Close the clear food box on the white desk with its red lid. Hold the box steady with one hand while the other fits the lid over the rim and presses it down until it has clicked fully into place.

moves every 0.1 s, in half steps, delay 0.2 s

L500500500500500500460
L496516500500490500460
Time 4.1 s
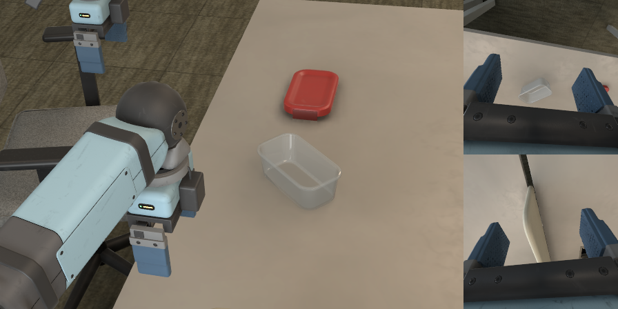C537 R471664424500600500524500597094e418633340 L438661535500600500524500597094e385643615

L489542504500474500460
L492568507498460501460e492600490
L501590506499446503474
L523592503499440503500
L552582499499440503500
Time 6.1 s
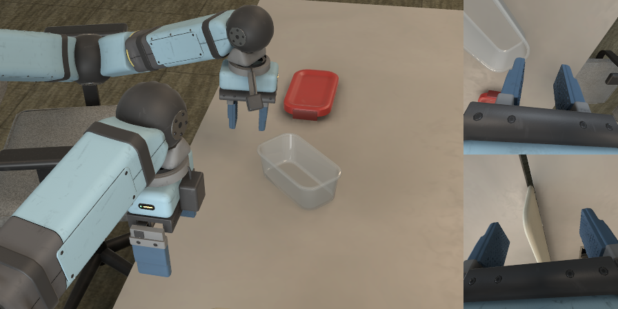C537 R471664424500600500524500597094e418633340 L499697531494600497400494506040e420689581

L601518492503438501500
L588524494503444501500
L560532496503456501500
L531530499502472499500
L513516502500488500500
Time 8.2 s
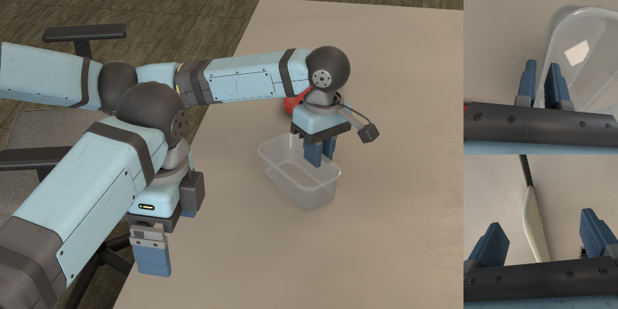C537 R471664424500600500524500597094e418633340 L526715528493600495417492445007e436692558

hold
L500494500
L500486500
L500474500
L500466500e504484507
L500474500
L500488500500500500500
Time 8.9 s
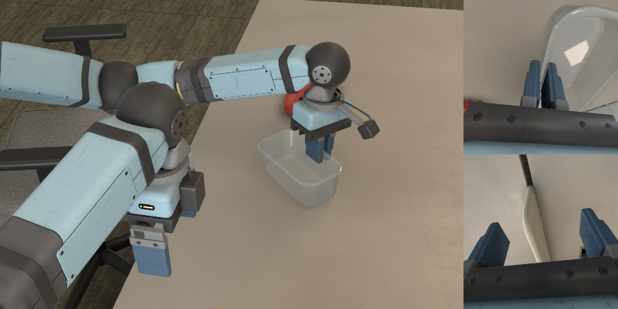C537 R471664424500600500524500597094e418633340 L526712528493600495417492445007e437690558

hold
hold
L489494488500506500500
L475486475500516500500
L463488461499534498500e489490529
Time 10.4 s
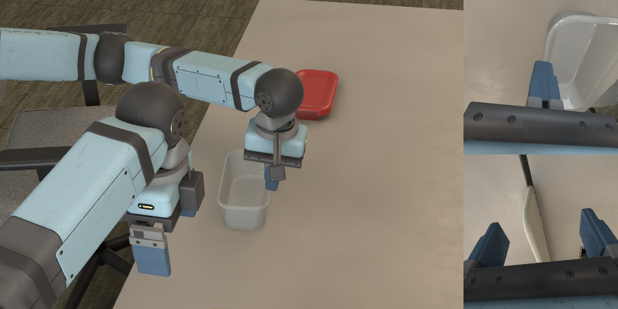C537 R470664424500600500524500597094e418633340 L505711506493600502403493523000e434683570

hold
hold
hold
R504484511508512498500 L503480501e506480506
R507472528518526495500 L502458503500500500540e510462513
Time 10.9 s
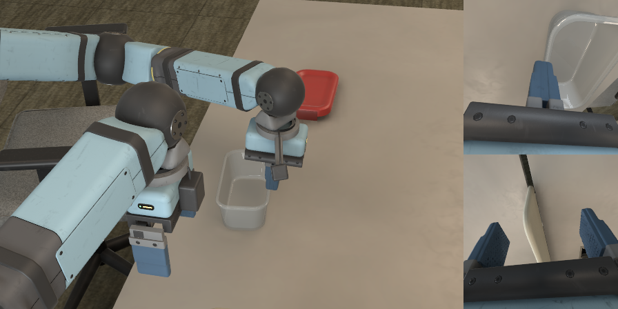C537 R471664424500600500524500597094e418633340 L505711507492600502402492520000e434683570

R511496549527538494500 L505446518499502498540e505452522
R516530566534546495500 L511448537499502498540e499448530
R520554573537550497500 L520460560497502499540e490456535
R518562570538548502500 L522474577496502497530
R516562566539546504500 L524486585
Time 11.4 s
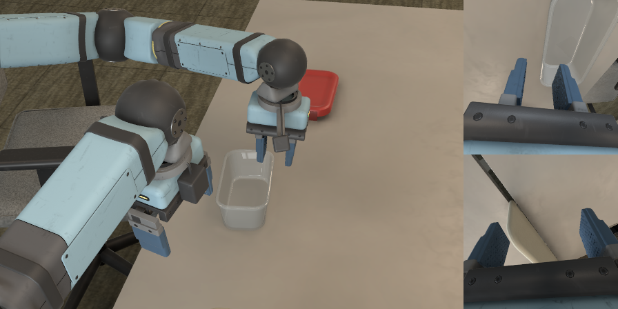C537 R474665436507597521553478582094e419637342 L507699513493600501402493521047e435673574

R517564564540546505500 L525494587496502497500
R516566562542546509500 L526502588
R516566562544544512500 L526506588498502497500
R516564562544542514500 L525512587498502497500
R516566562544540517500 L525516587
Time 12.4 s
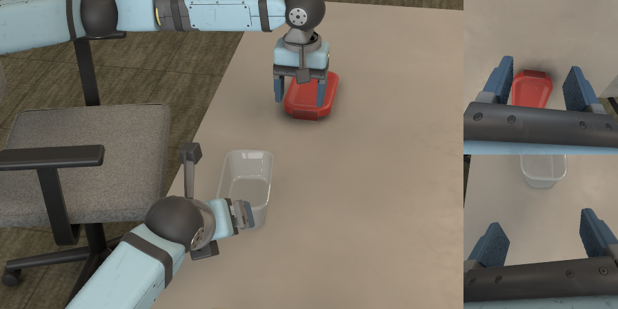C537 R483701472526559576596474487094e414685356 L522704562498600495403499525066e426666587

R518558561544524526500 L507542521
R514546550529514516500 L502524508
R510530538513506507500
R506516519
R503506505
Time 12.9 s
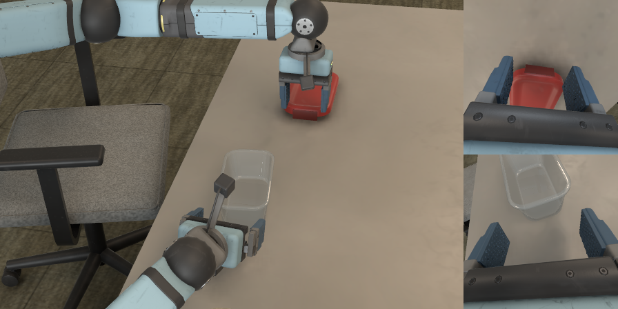C537 R488714487530539587594500467094e407701372 L524713569498600494403500525066e426669587

R500502500
hold
R499502503 L500502500
R504510516 L499518503
R510518531 L498536505
R512520539 L499546507
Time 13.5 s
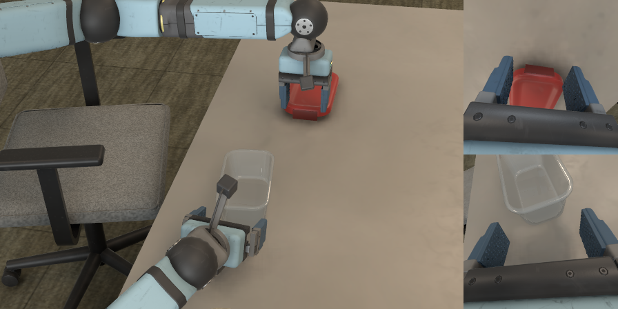C537 R488716489530539587594500467094e407701375 L524715569498600495403500525066e425669587

R513516541 L502544508
R511512533 L502530508
R509508525 L502518508
R506504515 L502508508
R503500510 L501502506
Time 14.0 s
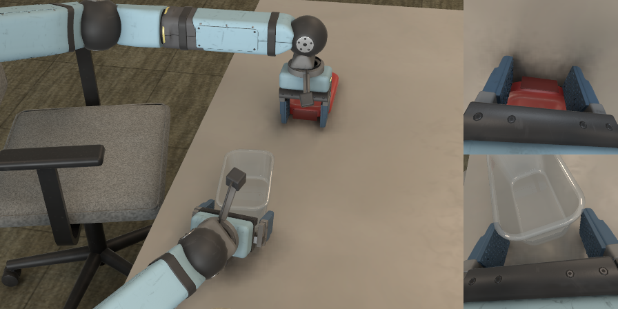C537 R491720498530539587594500467094e407700385 L524724571498600494403500525066e425672585

R502500503
hold
hold
R500500500500500500482 L500500500500500500460
L500500500499500498460
L500500500500500500460
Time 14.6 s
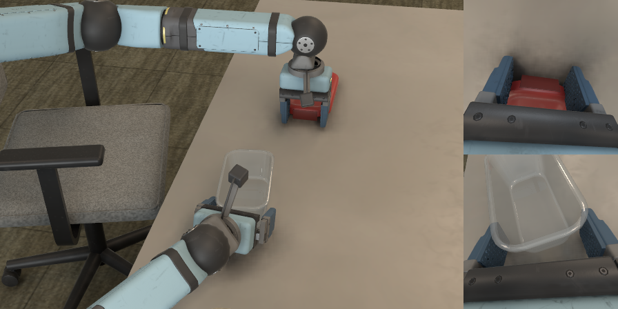C537 R492720500531539587594500467094e407699389 L524724572498600494403500525066e426673585

L500500500500500500460
L501500497500500500490
L500500500500500500490
R500502500500500500494 L500496500500500500490
L500488500
L500476500
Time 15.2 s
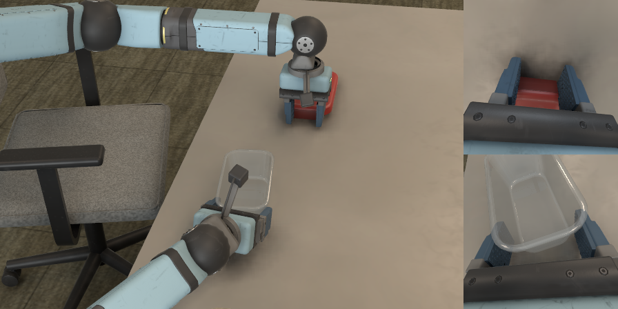C537 R492720500531539587594500467080e407699389 L524724572499600494403500525049e425672585

L500462500
L500464500
L500482500e500486504
L500496500
hold
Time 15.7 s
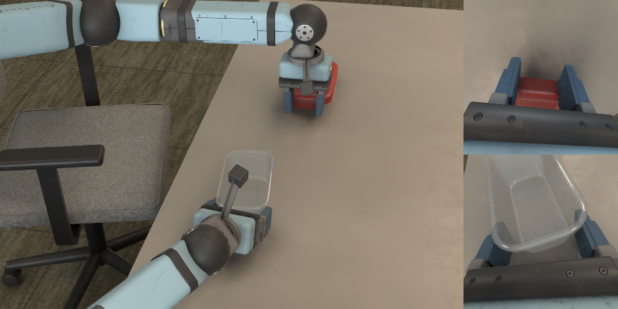C537 R492720500531539587594500467080e407699389 L524717572499600494403500525049e425670587

hold
L500492500499516498500
L500482500499532498500
L498472497499546498500
L496468493498556497500
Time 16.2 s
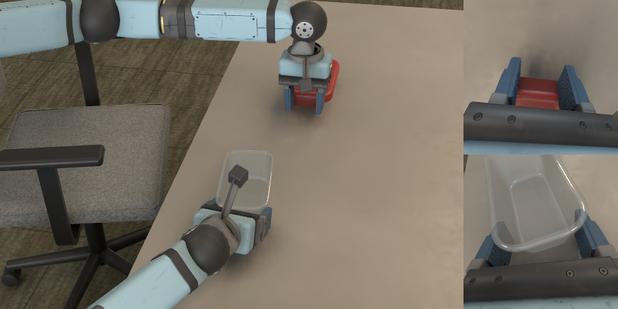C537 R492720500531539587594500467080e407699389 L524716572499600494406501533049e425669587

L493468492498560497500
L490470490498560497500
L487472484498560497500
L484474484497560495500
L483478482497558495500
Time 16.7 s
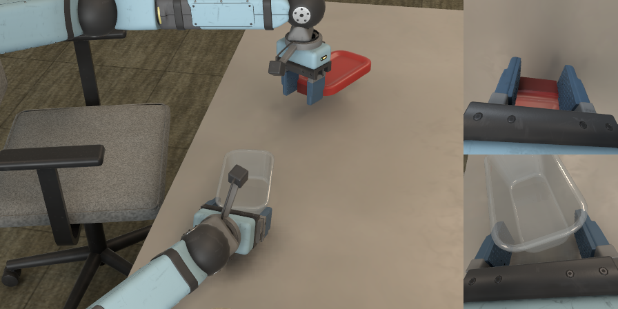C537 R492720500531539587594500467080e407699389 L522707569499600493436505577049e424666589

L482482480498558497500e489486513
L479484479498560497500
L478486478497560495500
L477490476497560495500
L479492475497560495500
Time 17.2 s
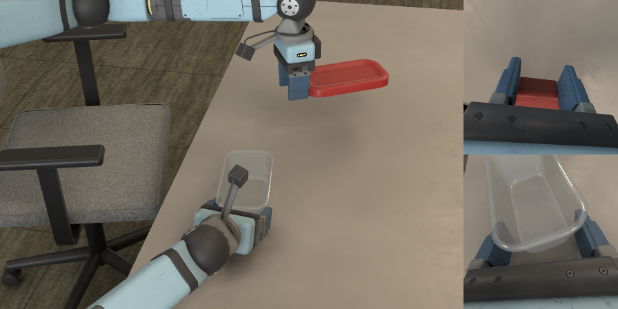C537 R492720500531539587594500467080e407699389 L517702565499600492483508598049e421663592

L478494473497560495500
L478496473497558495500
L476498474497558495500
L476500474497560495500
L479502475497560495500
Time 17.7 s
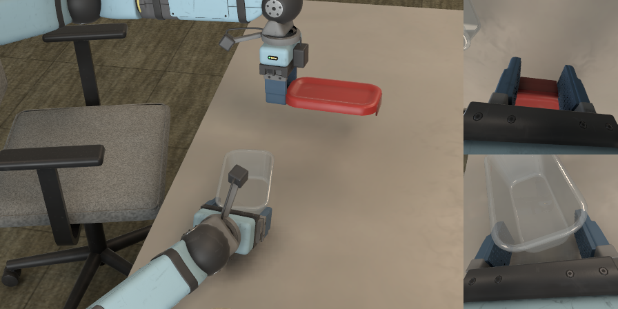C537 R492720500531539587594500467080e407699389 L511700557499599490545510589049e417663596

L480504472496560493500
L480506472496558493500e490496508
L481508474498558492500e492496507
L481510474498560492500e494498506
L481514474497560495500e495502503
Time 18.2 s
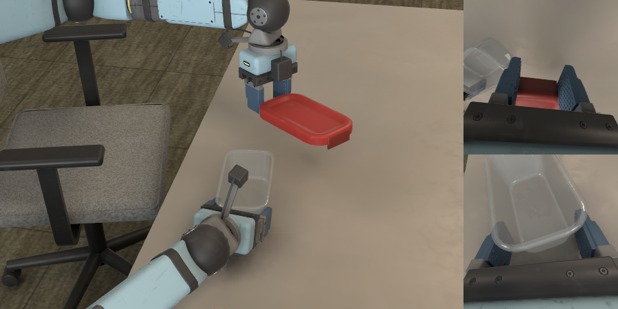C537 R492720500531539587594500467080e407699389 L505700549499599488587507550049e415662598

L484514475496558493500e497502502
L484518475496556493500
L486520476497546495500
L489522476497534495500
L493522483498518497500
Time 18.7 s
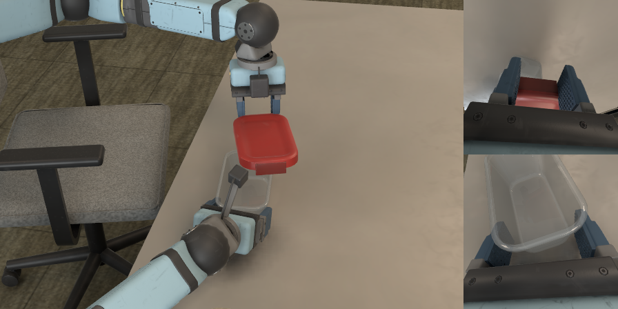C537 R492720500531539587594500467080e407699389 L500705542498599486600501496049e414663598

L497516490
L499508494500500500500
hold
hold
hold
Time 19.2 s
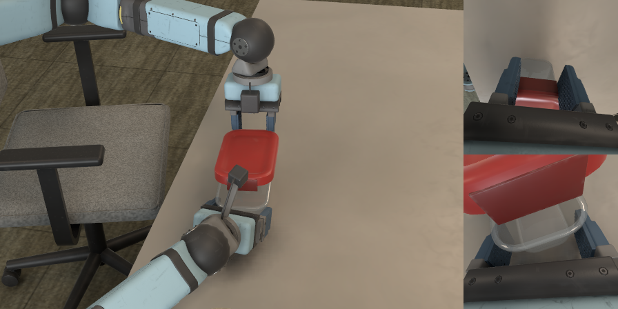C537 R492720500531539587594500467080e407699389 L498709539499599486599499485049e414664598

L498510497501502502500
L494518494
L494522494
L498520497
L500512491
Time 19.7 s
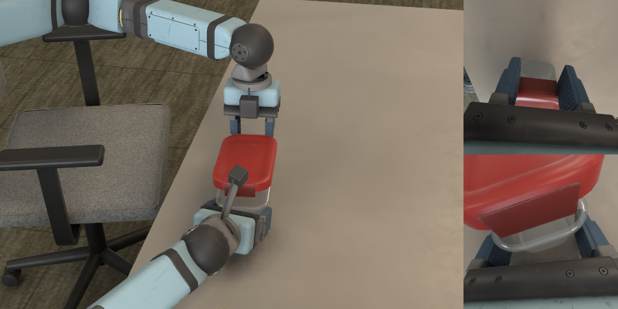C537 R492720500531539587594500467080e407699389 L497712538498599486599500484049e414665598

L499504487502500499500
L499500489509500500500
L500498496513500499500
L499498498513500499500
L500500500512500498500
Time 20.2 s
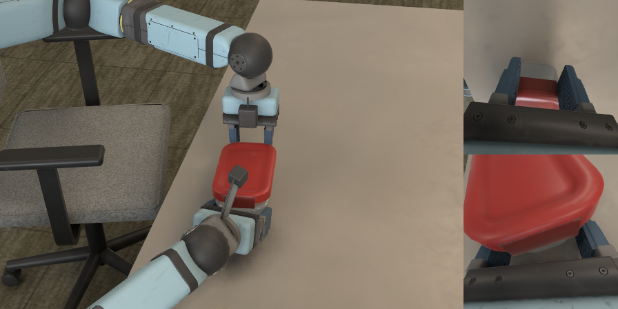C537 R492720499531538587594500466080e407699388 L497713536498600492599500484049e415666596

L501502502509500500500
L501502502506500499500
hold
L501500502
hold
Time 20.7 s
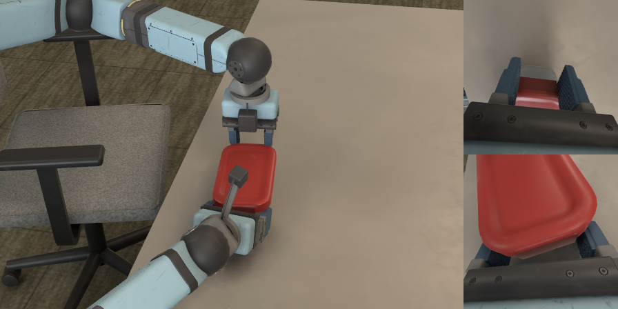C537 R492720499531539587594500467080e407699389 L497713536500600500599500484049e417666595

L501500502500500500517
hold
hold
hold
L500498500500500500508
L500488504
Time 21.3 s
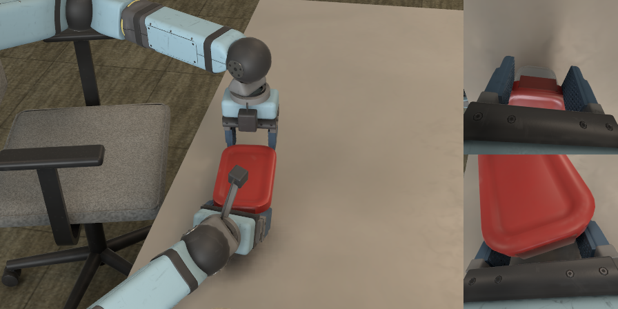C537 R492720499531539587594500467080e407699389 L497713536500600500599500484066e417666595

L500476509
L500464504
L501462493
L496476459
L490494425500498500500
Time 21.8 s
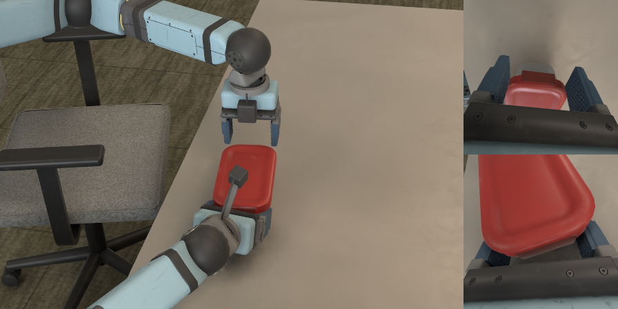C537 R492720499531539587594500467080e407699389 L497708537500600500599500484074e416665596

L489504410e536512466
L489508415500496500500e535514464
L492508431
L495508450
L499504473
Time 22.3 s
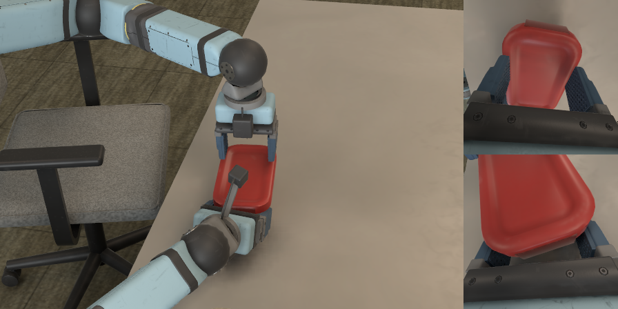C537 R492720500531539587594500467080e407699389 L495705519500600500599500486074e424667589

L498502492
hold
hold
L502510499
L500518500
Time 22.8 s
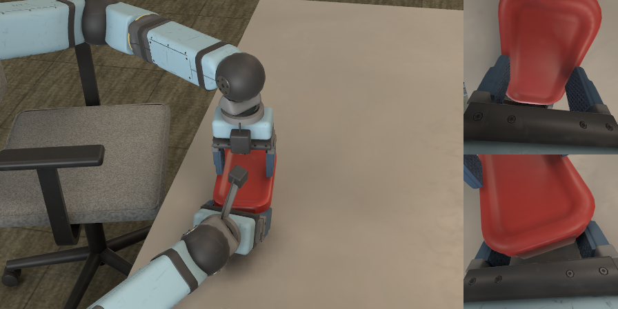C537 R492720500531539587594500467080e407699389 L494707512500600500599500487074e427670585

L500518500
L501514502
L501518502
L501520502
L501520502
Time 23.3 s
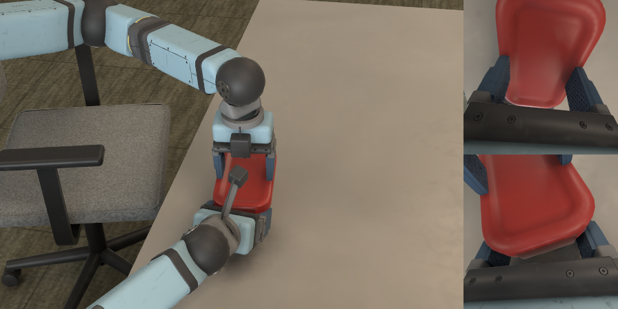C537 R492720500531539587594500467080e407699389 L494709512500600500599500487074e426670585

hold
L501512502
L501502502
L501492502
L501486502
L502488499
hold
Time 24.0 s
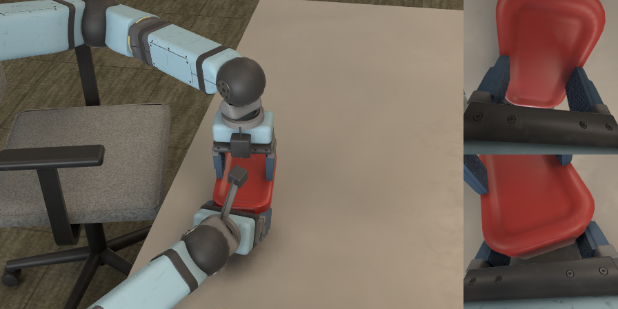C537 R492720500531538587594500467080e407699388 L494708512500600500599500487074e426670585

L500500500
hold
R500500500498500501514 L499500503500500500492
L501494511
L503488521
L505488534
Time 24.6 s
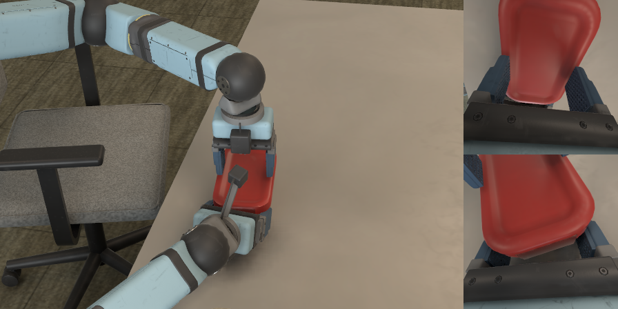C537 R492720500531539587594500467080e407699388 L494707512500600500599500487074e426670586

R498498497 L506492544
R492490477 L507496549
R484478454 L506498552
R478458436 L507500549
R475442427 L507502549
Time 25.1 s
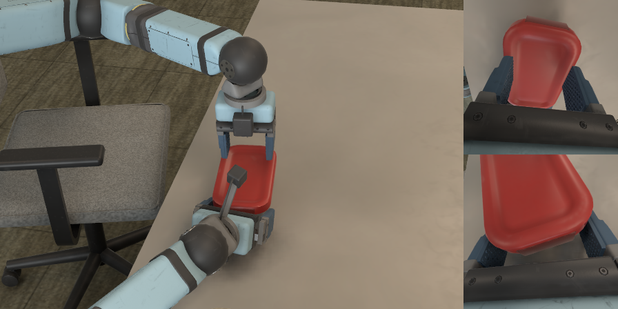C537 R491719496531539587594500466094e408699381 L496704524500600500599500487066e421666591

R474432425e498494410 L507504549
R476430431e497490421 L507506549
R482440446 L505510538
R489454463 L503510526
R494476481 L502506512
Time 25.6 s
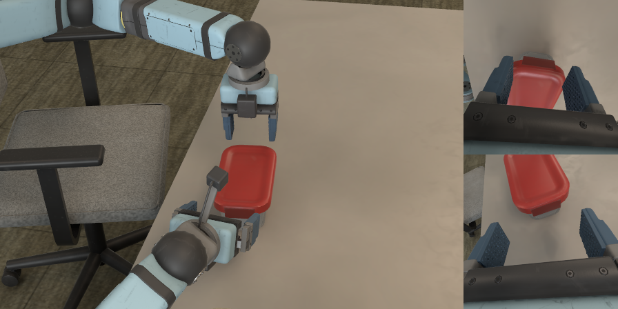C537 R484704479531539586594500466094e408698362 L497705536500600500599500487066e417664595

hold
R500500500
hold
L499504498
L499518498
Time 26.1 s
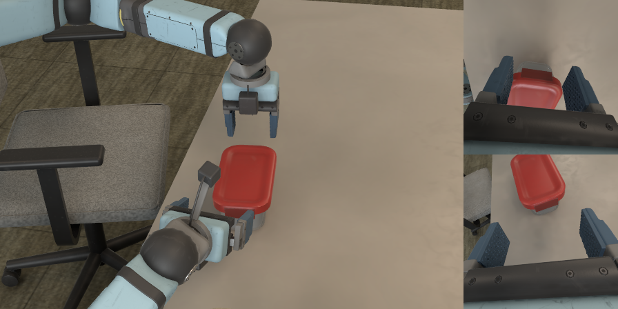C537 R483698473531539587594500467094e408696356 L498706539500600500599500487066e416664597

L500532496
L501536493
L500530491
L500518491
L498508492
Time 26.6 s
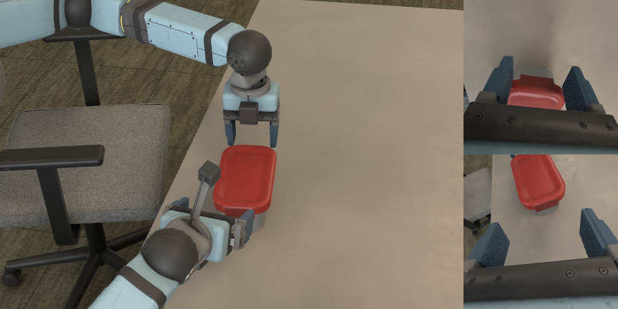C537 R483698474531539587594500467094e408696356 L498713538500600500599500487066e416666596

hold
hold
L500500500500500500460
L500500500500500500460
L500500500500500500460
L500500500500500500460
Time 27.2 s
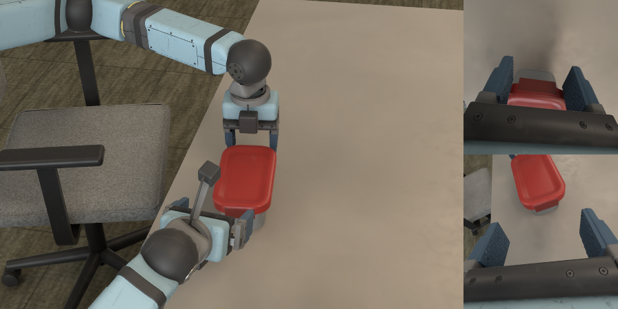C537 R483698474531539587594500467094e408696356 L497714537500600500599500487065e416667595

L500500500500500500490
L500500500500500500490
L500498500500500500490
L500494500
L500486500
L500472500
L500464500e502484503
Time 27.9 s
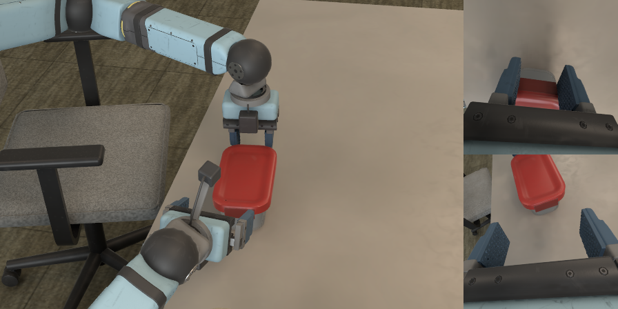C537 R483698474531539587594500467094e408696356 L497714537500600501599500487049e416667595

L500474500
hold
hold
hold
hold
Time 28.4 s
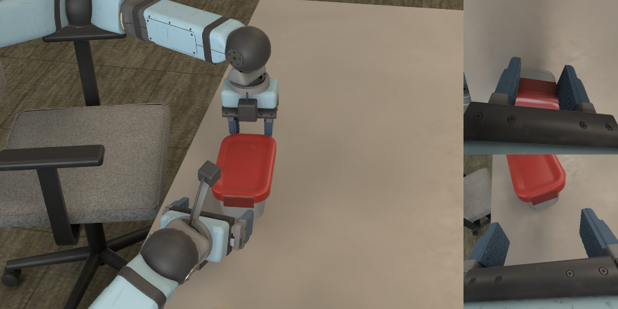C537 R483698474531539587594500467094e408696356 L497708537500600501599500487049e417665596

L500486500498494501500
L504474503498486501500
L509466509500470500500
L516470516500456500500
L523490521498452501500
L526514522497450499500
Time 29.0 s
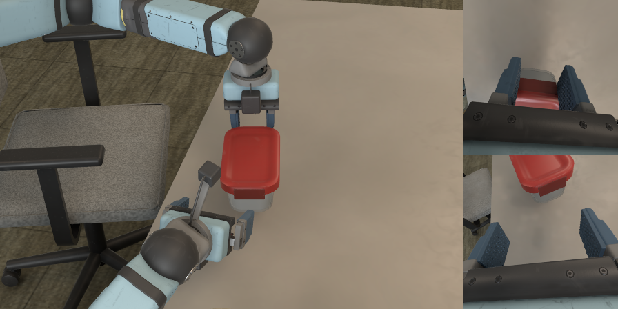C537 R483698474531539587594500467094e408696356 L498703538500600500600500499049e417664596

L522532520499450498500
L515540515500452500500
L507536508500464500500
L504526503500476500500
L500520500
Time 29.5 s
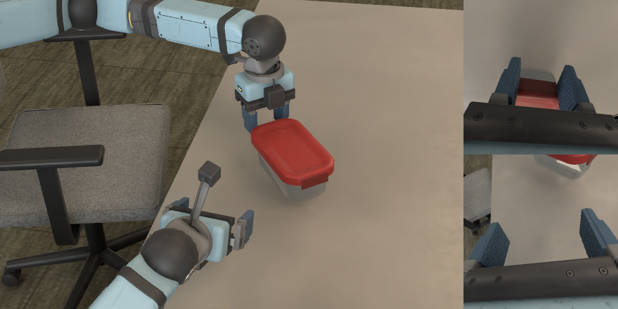C537 R483698474531539587594500467094e408696356 L504708543500600500589500545049e418666594

L499520498499498498500
L500514500
L500506500
L500502500
hold
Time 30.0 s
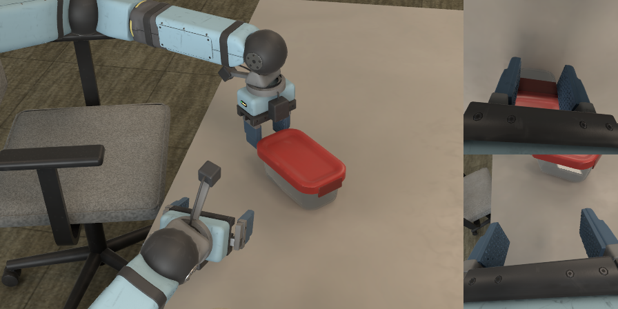C537 R483698474531539587594500467094e408696356 L505714543500600500584500555049e418668594

hold
hold
L500500500500498500517
hold
L500500500500500500500
hold
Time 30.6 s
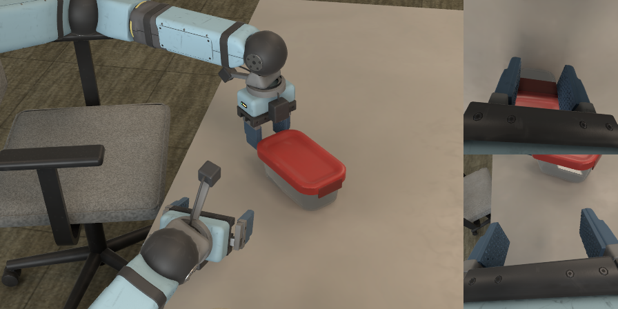C537 R483698474531539587594500467094e408696356 L505714543500600500583500555051e418668594

L497492504
L495476507
L492452507
L489428501e497470511
L482416496
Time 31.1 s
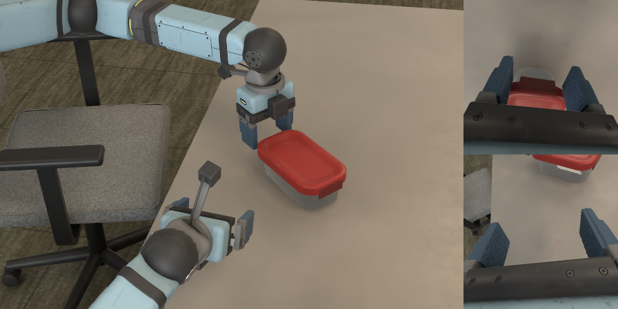C537 R483698474531539587594500467094e408696356 L504711544500600500583500555066e417666595

L472414495
L463418491
L456422490
L456432490
L459446493
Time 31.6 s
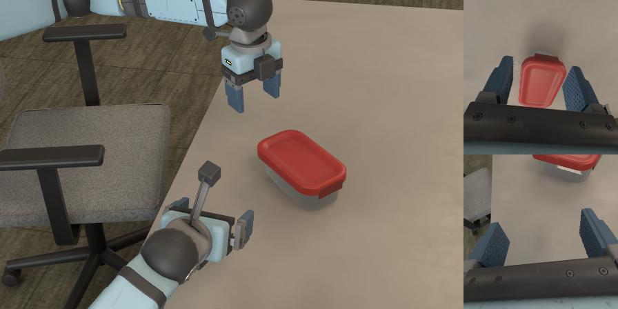C537 R483698474531539587594500467094e408696356 L498690543501600500583499555066e415660598

L472466495
hold
R500500500 L498498501
hold
L500500500
